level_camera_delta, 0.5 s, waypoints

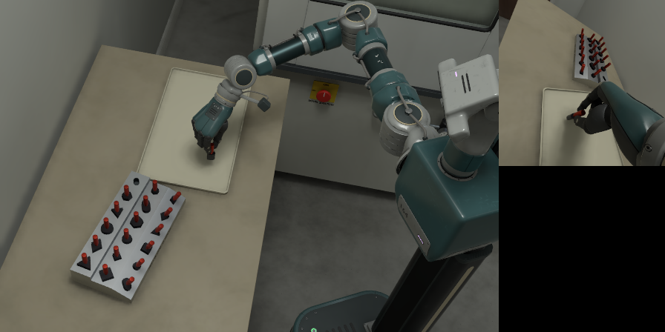R 32 1332 1089, 0 100 0, -66 0 -75, 1, tips 15 34 124, 16 57 126, 7 44 68, -10 40 61, -22 40 55. Base. Camera 2213, 8 79 61, 100 -10 0

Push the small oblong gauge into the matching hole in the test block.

R452473473500537499499t501508498i501494498m500500500r500501500l500500500 B500500500
